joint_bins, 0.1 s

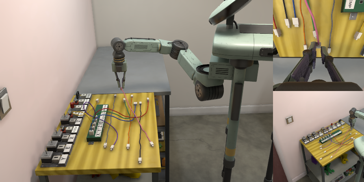R joints 60 106 -80 93 104 -100 -72, 738 -117 106, 1 -6 -100, 96 29 0, 12. Torso joints 608. Base. Camera 155 1284 754, 30 -86 -42, -95 -31 -5

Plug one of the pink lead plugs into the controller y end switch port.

120 123 132 117 136 126 128 0 128 128 128 128
